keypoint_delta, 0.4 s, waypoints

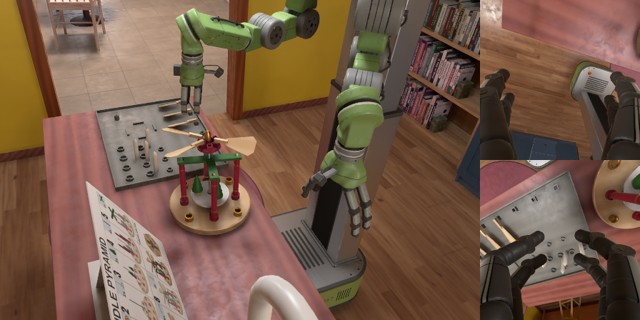R -118 655 1117, -4 100 6, -1 6 -100, 39, tips 18 -27 146, 18 27 147, -18 27 147, -18 -27 147. L 240 644 675, 0 100 -1, -62 0 79, 126, tips 18 74 147, 18 -74 147, -18 -74 147, -18 74 147. Base. Camera 879, 3 61 79, 100 -4 0

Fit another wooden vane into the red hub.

R469588645506503485533497497t500501501i500499500m500499500r500501500 L500500500 B500500500
